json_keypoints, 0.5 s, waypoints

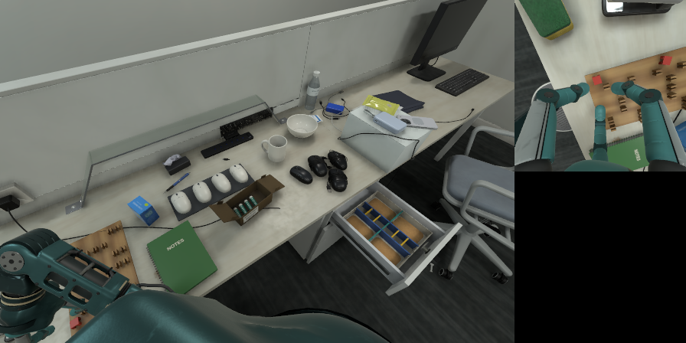R -161 463 849, -14 16 -98, 86 50 -4, 40, tips 0 -28 153, 25 14 153, -24 14 153. Base. Head 41 49. Camera 87 52 1471, 49 43 -76, 66 -75 0
{"arm": {"points": [-144.4, 444.4, 966.6, -186.4, 448.0, 850.4, -134.8, 478.0, 848.0], "thumb": [0.0, -28.0, 152.6], "index": [24.7, 14.2, 153.0], "middle": [-24.3, 14.1, 153.0]}, "base": [0.0, 0.0, 0.000], "head": [0.718, 0.858]}

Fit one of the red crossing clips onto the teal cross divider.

{"arm": {"points": [-168.8, 464.9, 904.5, -191.0, 445.0, 784.5, -147.5, 486.0, 784.6], "thumb": [0.0, -27.8, 152.6], "index": [24.6, 14.6, 153.0], "middle": [-24.3, 14.4, 153.0]}, "base": [0.3, 0.0, 0.000]}
